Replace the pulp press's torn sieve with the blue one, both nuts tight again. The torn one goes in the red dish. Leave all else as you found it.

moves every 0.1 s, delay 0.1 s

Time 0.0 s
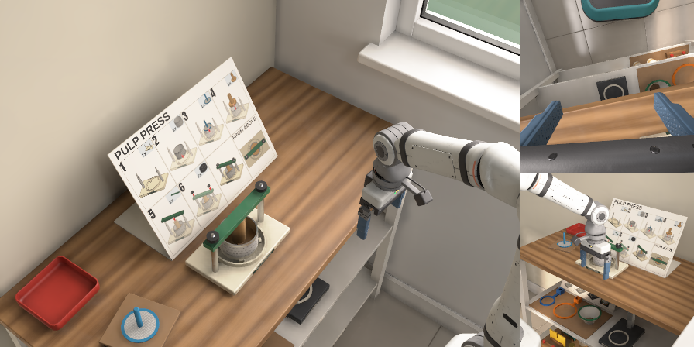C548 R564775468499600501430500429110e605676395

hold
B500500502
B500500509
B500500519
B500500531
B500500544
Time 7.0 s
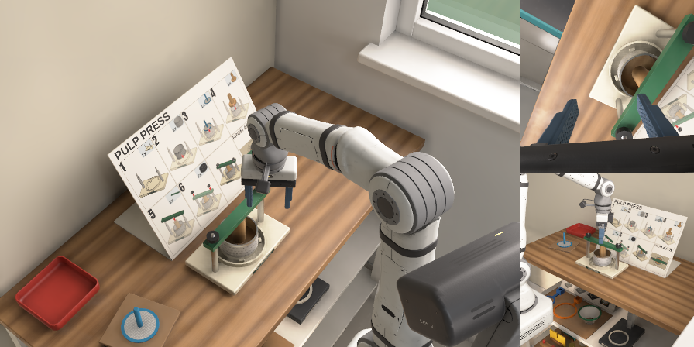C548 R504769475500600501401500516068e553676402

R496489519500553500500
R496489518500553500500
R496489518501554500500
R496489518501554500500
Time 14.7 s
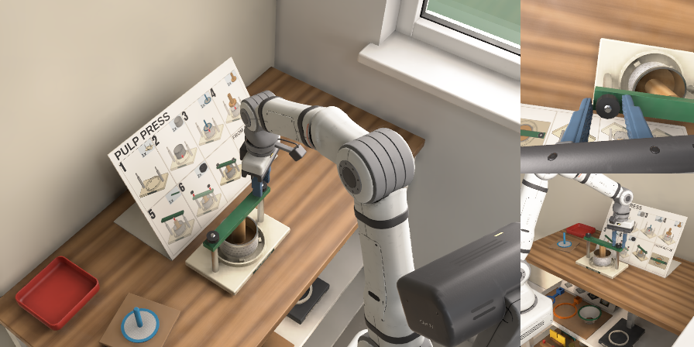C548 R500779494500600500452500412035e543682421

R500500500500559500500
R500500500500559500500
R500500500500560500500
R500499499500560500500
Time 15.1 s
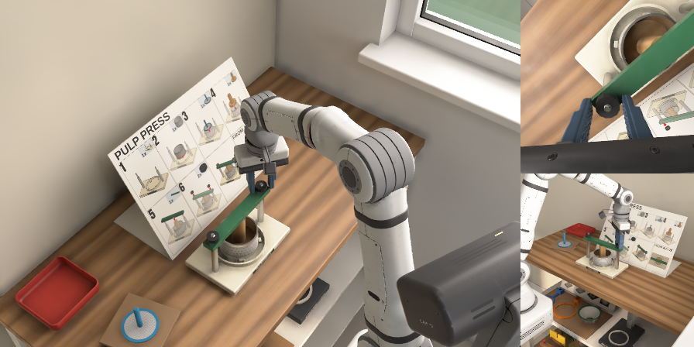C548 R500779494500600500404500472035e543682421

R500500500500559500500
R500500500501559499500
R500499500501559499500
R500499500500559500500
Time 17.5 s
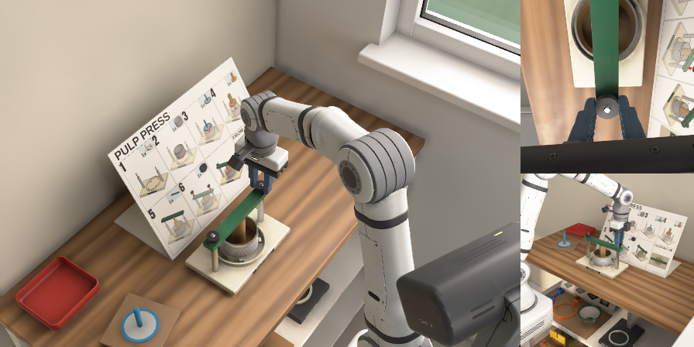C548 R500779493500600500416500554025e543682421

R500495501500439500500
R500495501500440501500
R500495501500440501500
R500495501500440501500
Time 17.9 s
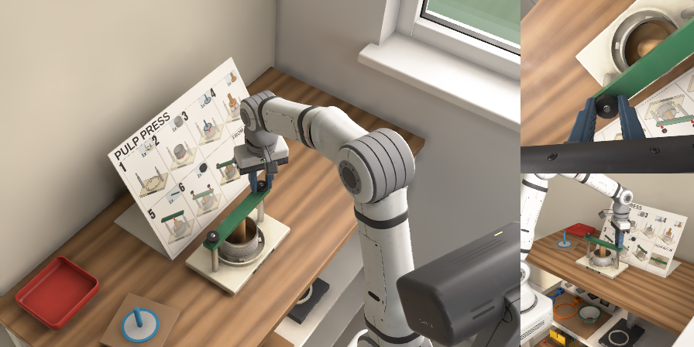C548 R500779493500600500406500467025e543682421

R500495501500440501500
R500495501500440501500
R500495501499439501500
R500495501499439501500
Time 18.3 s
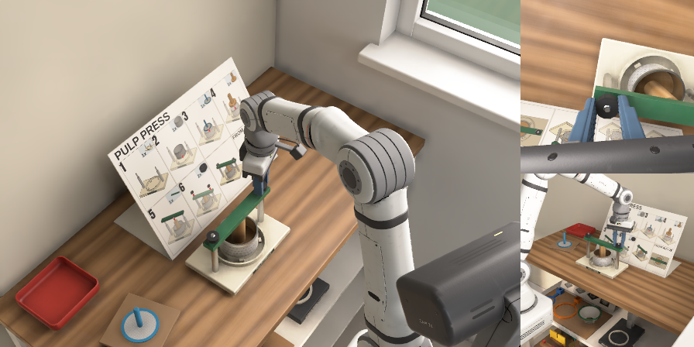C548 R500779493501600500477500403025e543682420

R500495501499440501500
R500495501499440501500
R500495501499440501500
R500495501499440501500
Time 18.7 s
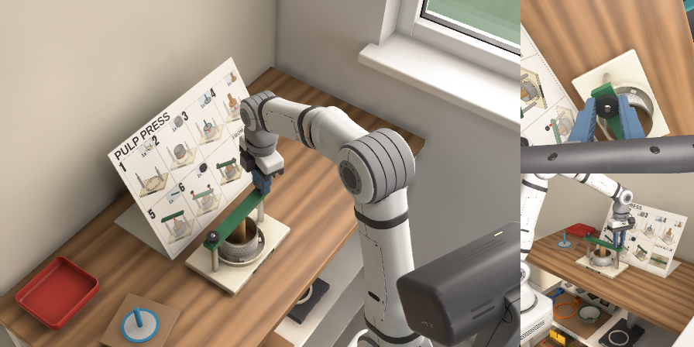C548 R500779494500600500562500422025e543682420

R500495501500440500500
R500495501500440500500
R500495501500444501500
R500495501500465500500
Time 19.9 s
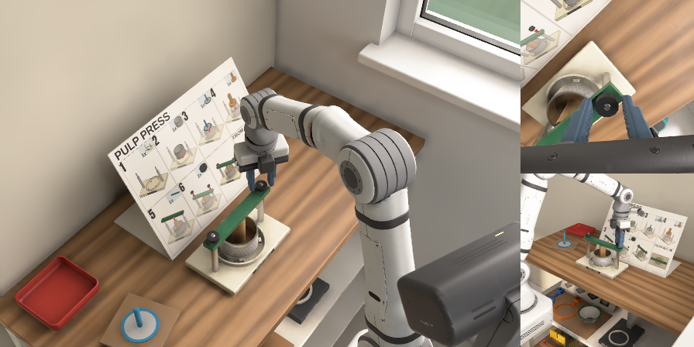C548 R500777494500600500595500531035e543682420

R500501499500525500500
R500502499500547500500
R500502500500557500500
R500502500500559500500
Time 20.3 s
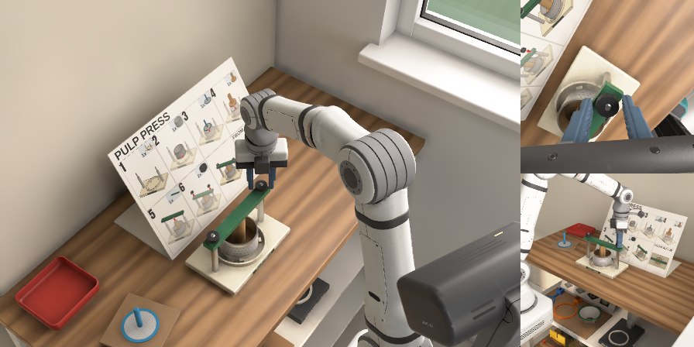C548 R500778494500600500600500494035e543682420

R500501500500560499500
R500501500500560499500
R500501500501559500500
R501500499501559500500
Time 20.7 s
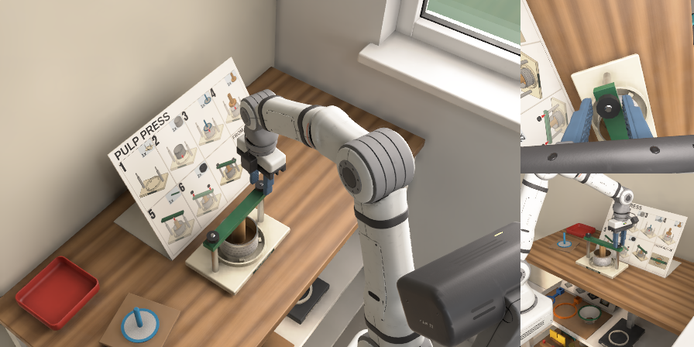C548 R500778494500600500566500425035e543682421

R501499500500559499500
R500500500500559499500
R499500500500559500500
R500499500501559500500
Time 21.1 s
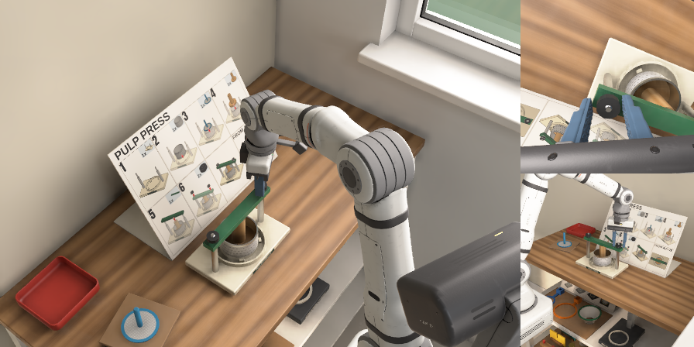C548 R500779494500600500473500404035e543682421

R501500500501560500500
R500500500500560500500
R500499500500559500500
R500500500500559500500
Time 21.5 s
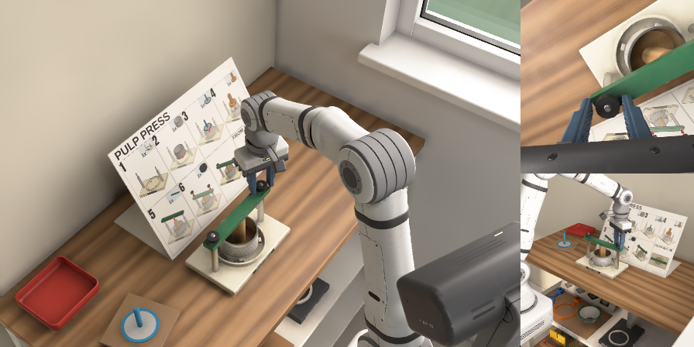C548 R500779494500600500408500462035e543682421

R500500500500559500500
R500500500500559500500
R500500500500559499500
R500500499501559499500
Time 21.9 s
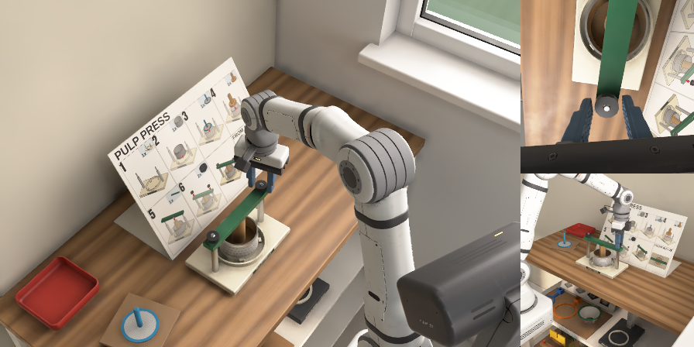C548 R500779494500600500412500548035e543682421

R500499500501559500500
R500499500501559500500
R500500500500560500500
R500500500500559500500
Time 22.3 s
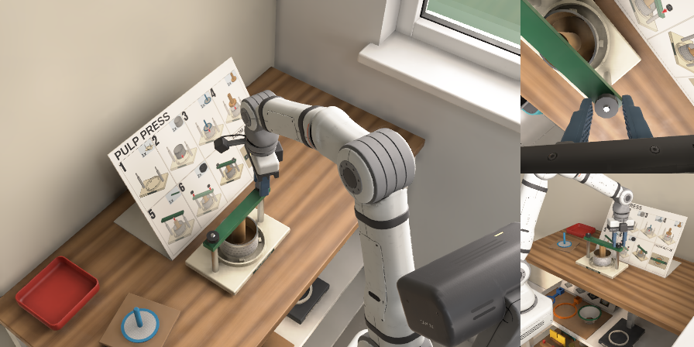C548 R500779494500600500483500598035e543682421

R500500500501559500500
R500500500501555500483
R500500500500535500500
hold
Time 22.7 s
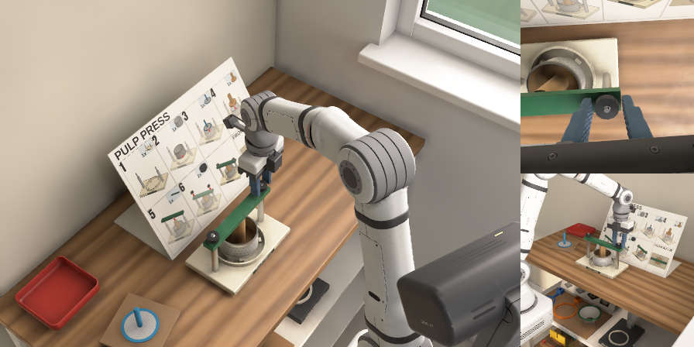C548 R500779494500600500564500577033e543682421

hold
R500499500500496500500
R500499500500475500500
R500498500500452500500
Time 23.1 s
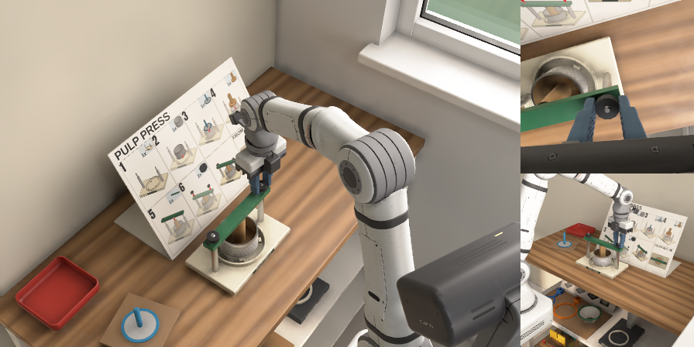C548 R500779494500600500571500570027e543682421

R500497501500442500500
R501496501500441500500
R501495501499441500500
R501494501499441500500
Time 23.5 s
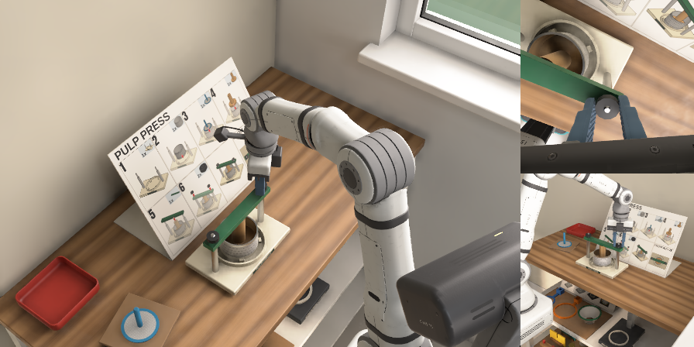C548 R500779493500600500499500600027e543682420

R501494501500441500500
R500494501500440501500
R500494501499440501500
R500494501500441500500
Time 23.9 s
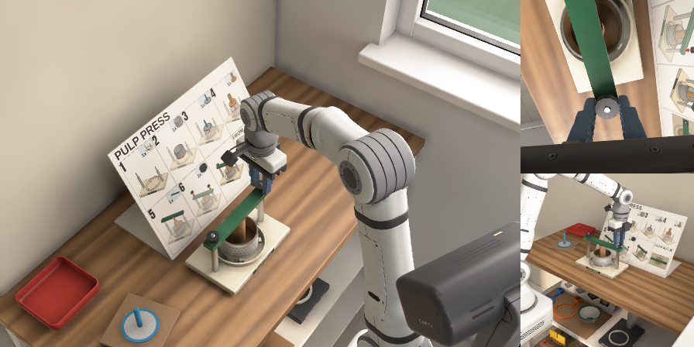C548 R500779493500600500421500562027e543682420

R500494501500441500500
R500494501500441500500
R500494501500441501500
R500494501500441501500
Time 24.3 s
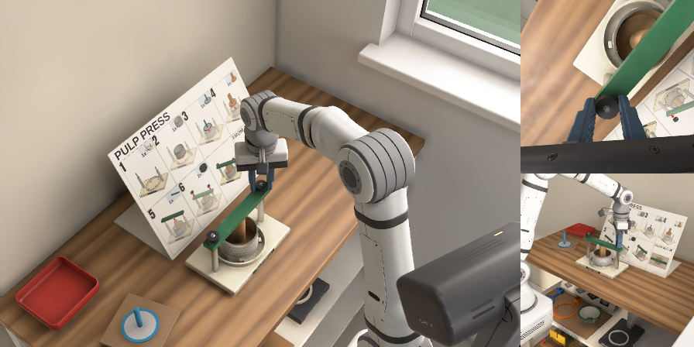C548 R500779493500600500403500478027e543682420

R500494501500440501500
R500494501500440501500
R500494501500441501500
R500495501500441501500
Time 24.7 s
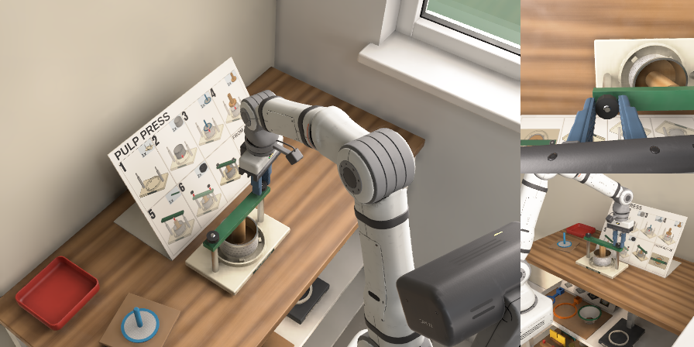C548 R500778493500600500457500410027e543682420

R499495501500441501500
R499495501500441501500
R500495501499441501500
R500495501499440500500
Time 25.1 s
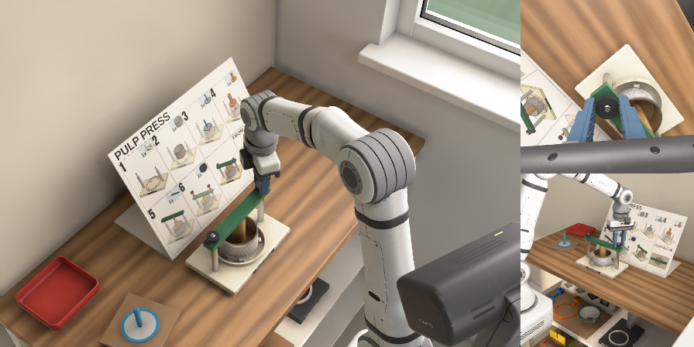C548 R500778494500600500543500410027e543682420

R500495501500440500500
R500495500500441501500
R500495500500441501500
R500495500500445500500
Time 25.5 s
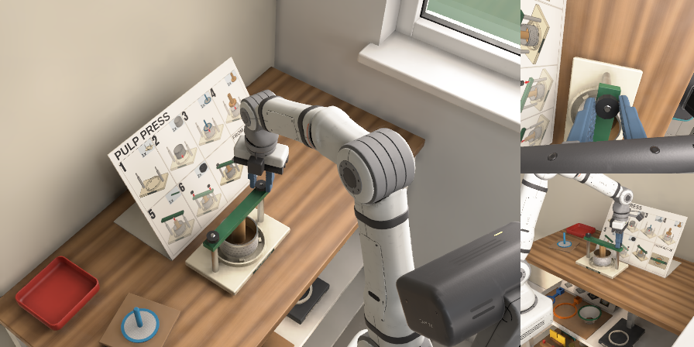C548 R500778494500600500598500478027e543682420

R500495500500465500500
hold
hold
hold
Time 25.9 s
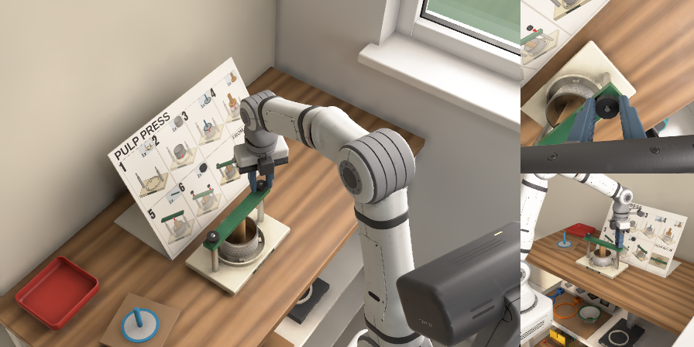C548 R500778494500600500595500530027e543682420

R500495500500500500510
R500495500500500500508
hold
hold
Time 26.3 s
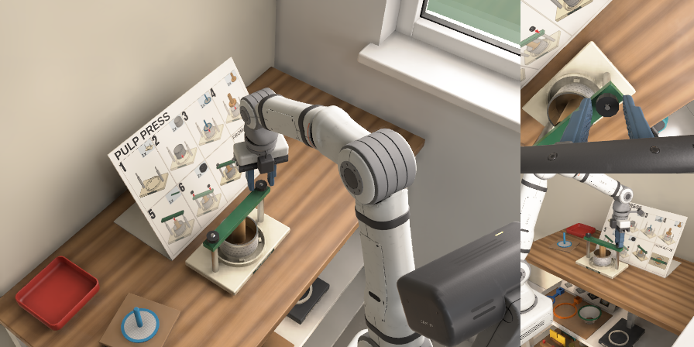C548 R500777494500600501595500530037e544682420

R500502500499513500500
R501502500500537500500
R501502500500554500500
R500502499500559500500
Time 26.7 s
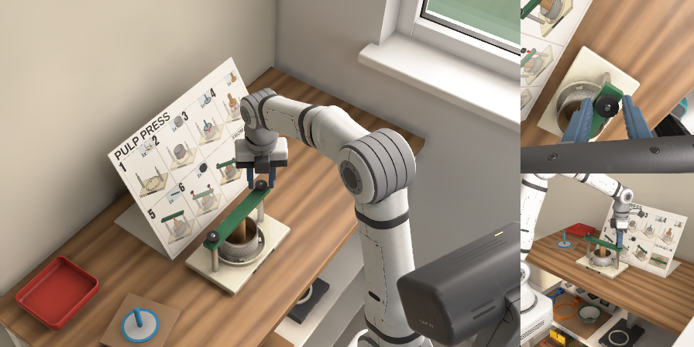C548 R500777494500600500600500505035e543682420

R500502500500559500500
R500501500501559499500
R500501500500559499500
R500500499500559500500
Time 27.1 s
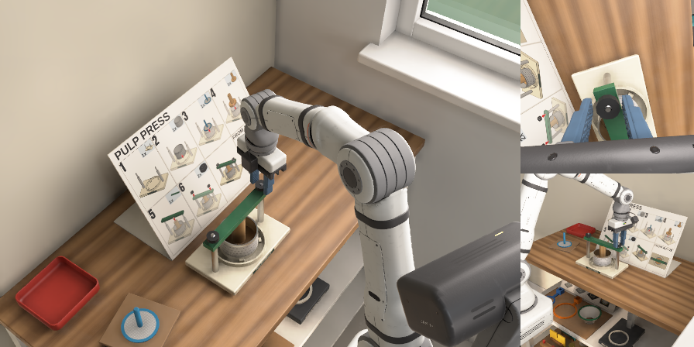C548 R500778494500600500567500425035e543682421

R500500500501559500500
R500499500501559499500
R500500500500560500500
R500500500500560500500
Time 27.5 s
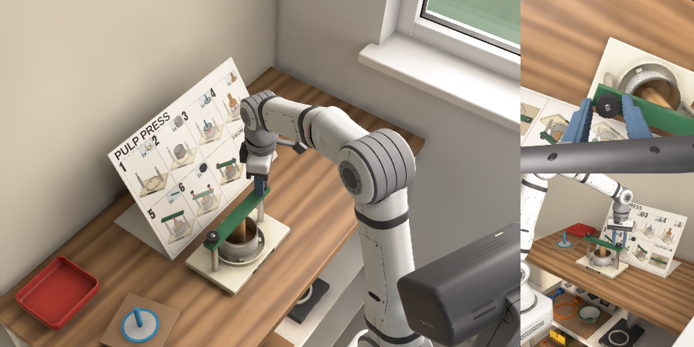C548 R500778494500600500484500401035e543682420

R500500500500559500500
R500500500500559500500
R500500500500559500500
R500499500500559500500
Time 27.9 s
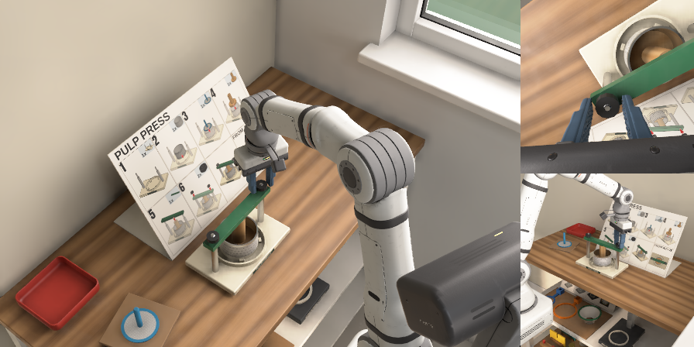C548 R500778494500600500413500451035e543682421

R500499500500559499500
R500500500500559499500
R500500500501559500500
R500500499501560500500
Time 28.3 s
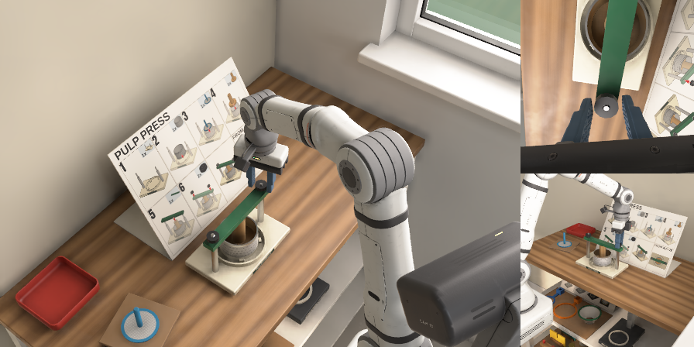C548 R500778494500600500412500548035e543682421

R500499499501560500500
R500500500500559500500
R500500500500559500500
R500500500500559500500
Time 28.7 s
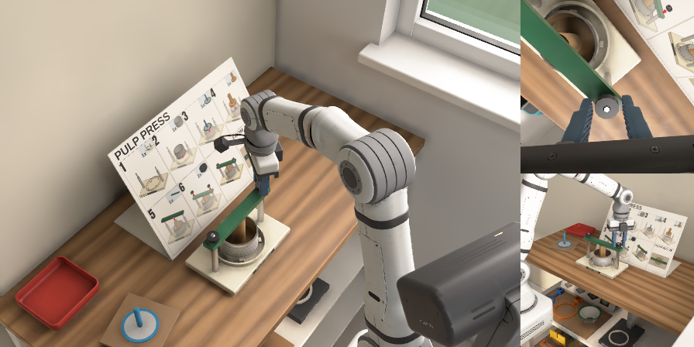C548 R500778494500600500483500599035e543682421

R500499500501559499500
R501499500501559499500
R500500500500546500483
R500500500500522500500
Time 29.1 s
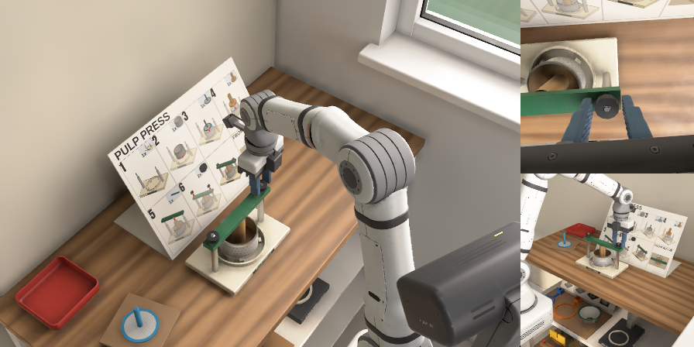C548 R500778494500600500564500577035e543682420

hold
hold
R501500500500500500500
hold
R500499500500487500500
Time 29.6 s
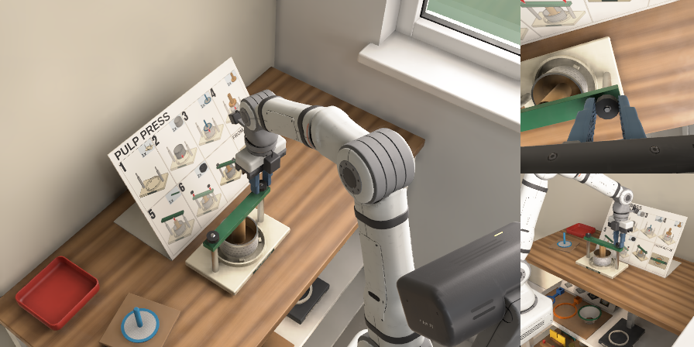C548 R500778494500600500572500569026e543682421

R500498500500463500500
R501497500500446501500
R501496500499441501500
R501495501499441500500
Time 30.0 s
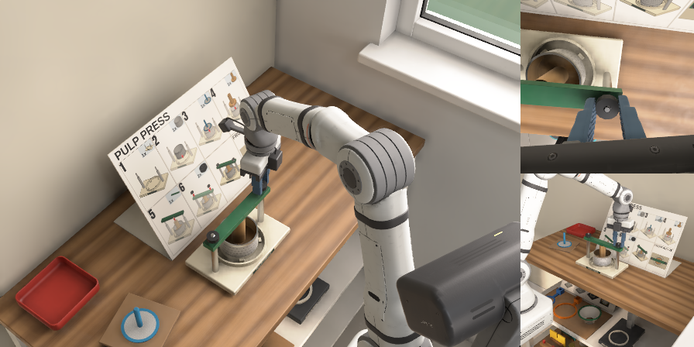C548 R500778494500600500533500595026e543682420

R501494501500441500500
R501494501500440500500
R501494501500440500500
R501494501500441500500
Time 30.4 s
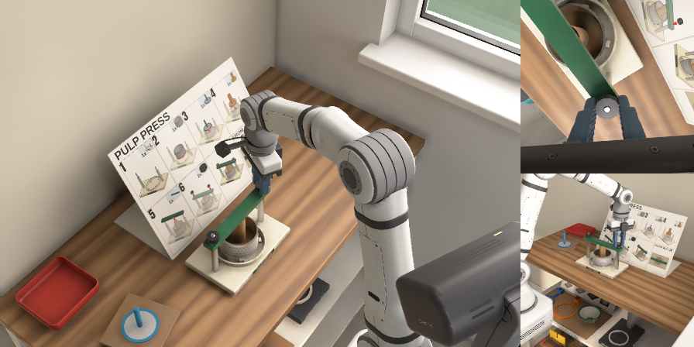C548 R500778493500600500446500584026e543682420

R501494501500441500500
R500494501500441500500
R500494502500441500500
R500494502500441501500
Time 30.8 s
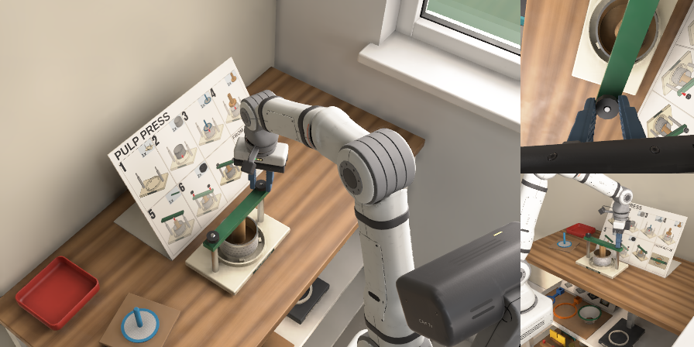C548 R500778493500600500401500511026e543682420

R500494502500440501500
R500495501500440500500
R500495501500441500500
R500495501500441501500
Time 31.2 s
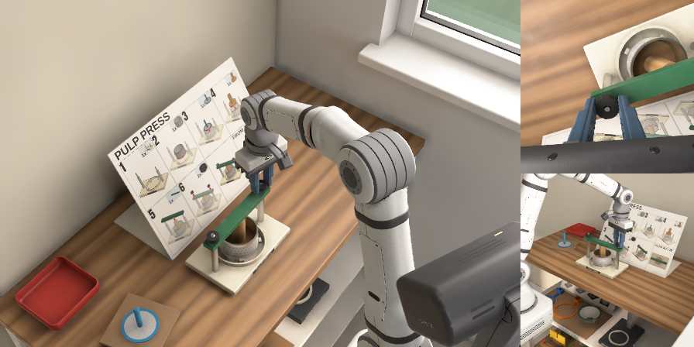C548 R500778493500600499422500437026e543682420

R500495501500441501490
R500495501500441501500
R500495501500440500500
R500495501500440500500
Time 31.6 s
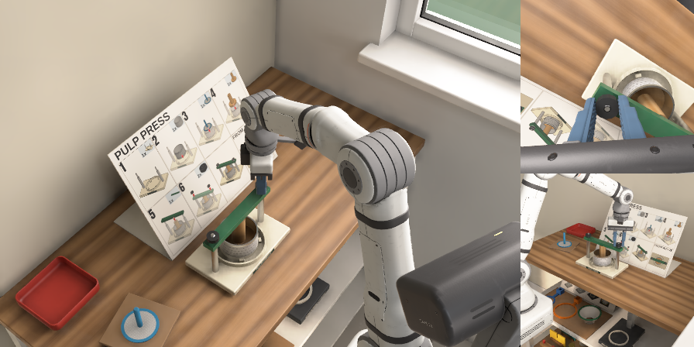C548 R500778493500600500511500401025e544682420

R500495501500441501500
R500495501500441501500
R500497500500441500500
R500500500499441500500
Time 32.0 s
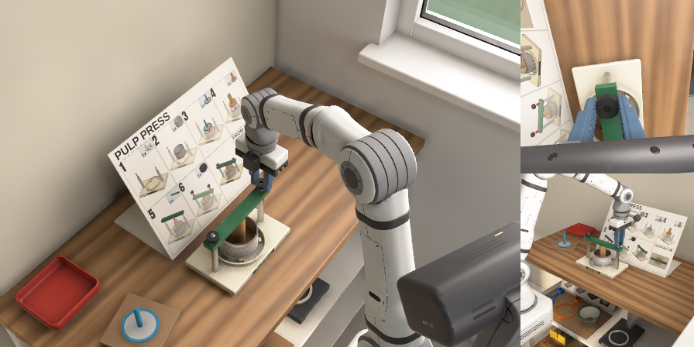C548 R500777494500600500585500447025e544682420

R500500500499441500500
R500500500500454500500
R500500500500478500500
R500500500500494500500
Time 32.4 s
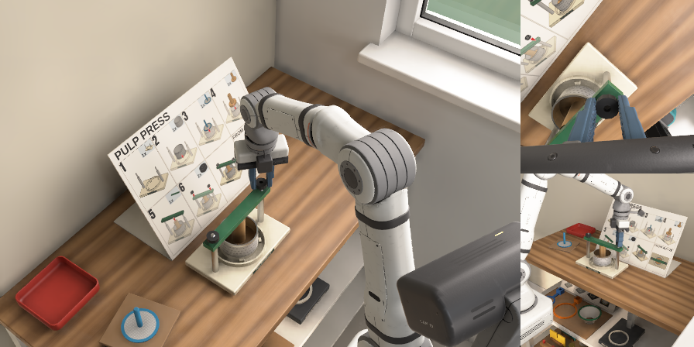C548 R500777494500600500597500526025e544682420

R500500500
hold
R500494500
R500485500500501500500
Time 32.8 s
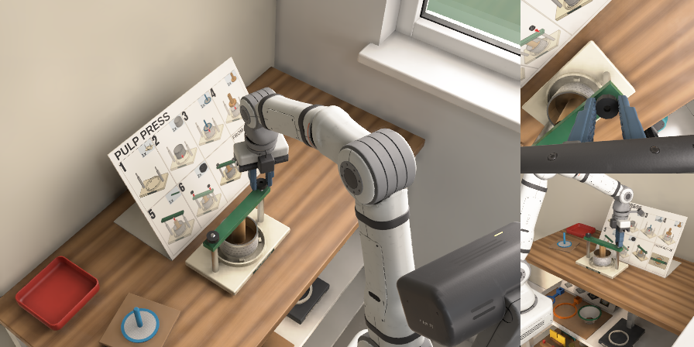C548 R500777494500600500595500531025e544682420

R508482501500508500500
R521487504500518500500
R533498507500526500500
R540511508500529500500
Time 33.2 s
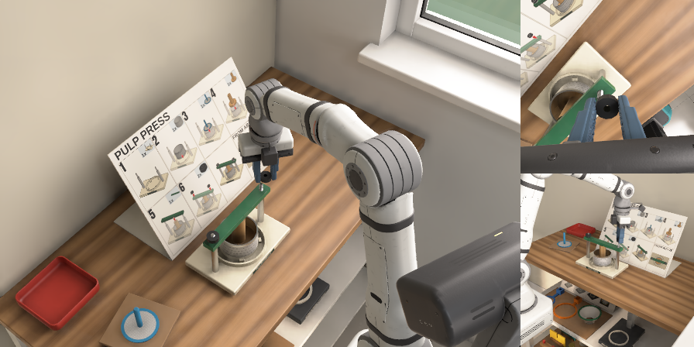C548 R504771494500600500598500518025e546681418

R538523508500529500500
R530533506500527499500
R518541504500523499500
R508546501501519499500
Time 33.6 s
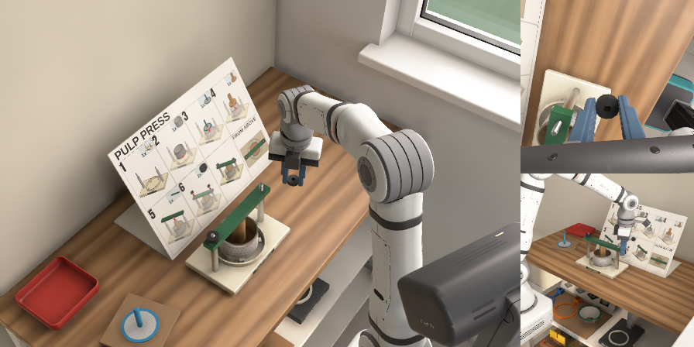C548 R520780498500600500597500475025e550681420

R502548500501516500500
R500547499500515500500
R500541500500512500500
R500531500501507500500
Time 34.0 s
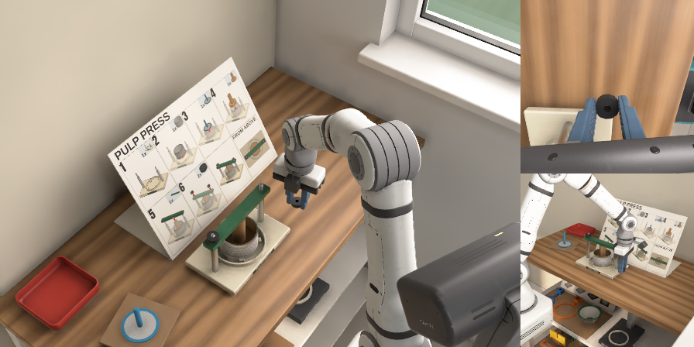C548 R522801498500600500587500450025e547685430

R500521499501503500500
R500514499500501500500
R500508500
hold
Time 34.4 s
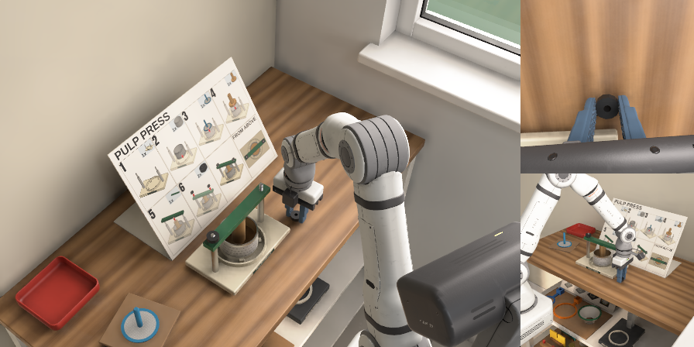C548 R522812498500600500583500444025e545688435

R500501500
hold
hold
R500501500500500500515
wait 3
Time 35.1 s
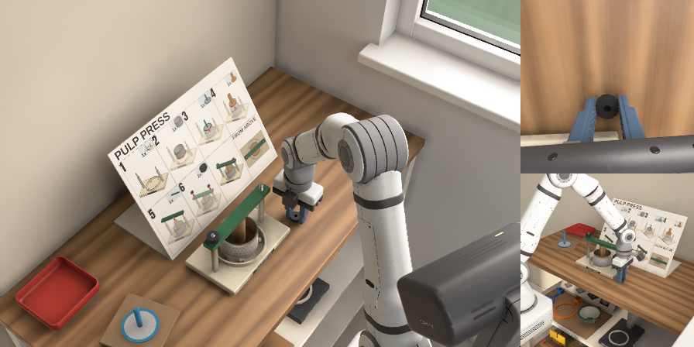C548 R522812498500600500583500444029e544688436

hold
hold
R500493500500502500500
R500480500500506500500
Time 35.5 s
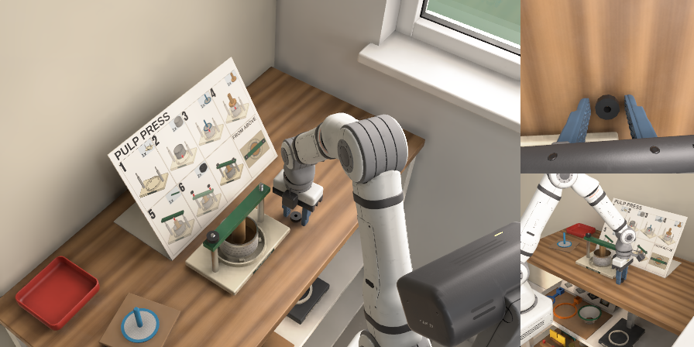C548 R522813498500600500583500444040e544688436

R499468497500518500503
R496462491500536500500
R492465485500547500500
R489472480500551500500
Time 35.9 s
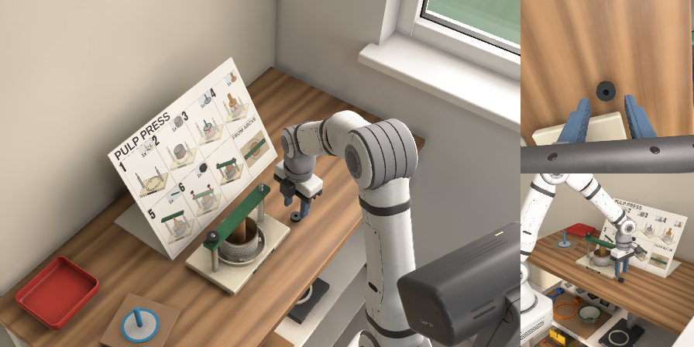C548 R521800496500600500563500422041e547684428

R488478476500552499500
R487482474500552499500
R486484474500552500500
R486484474500552500500
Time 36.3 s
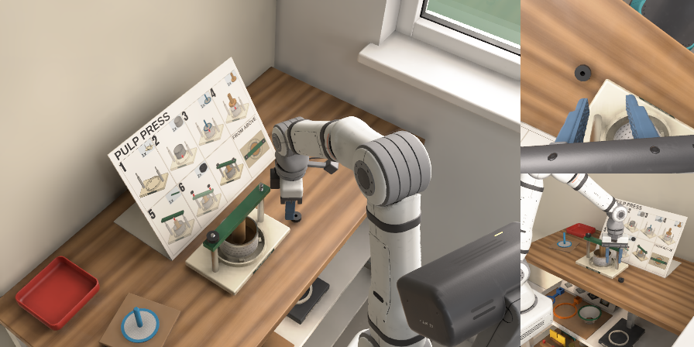C548 R516790486500600500491500400043e549680416

R485483475500552500500
R483483477500552500500
R481484479500552500500
R480484480500552500500
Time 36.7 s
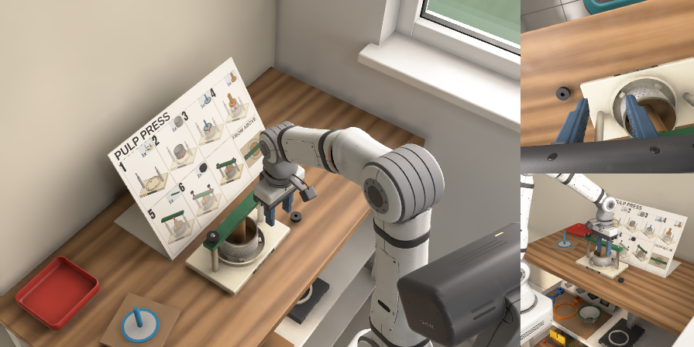C548 R509783475500600501423501436043e551677407

R479483482500552500500
R478483484500552501500
R476484486500552501500
R475484487500552500500
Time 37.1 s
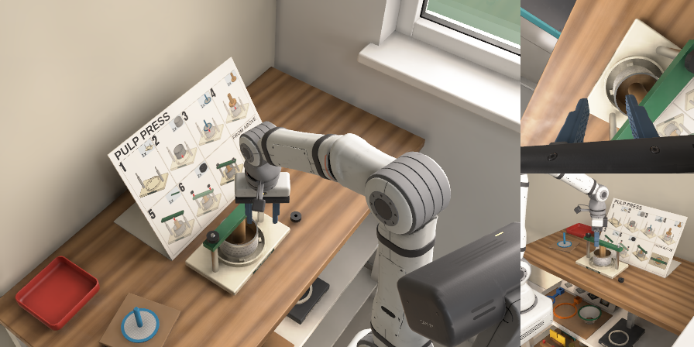C548 R499776467500600500400500509043e552677402

R473484488500552500500
R472484490500552500500
R472485491500552500500
R472487491500552501500
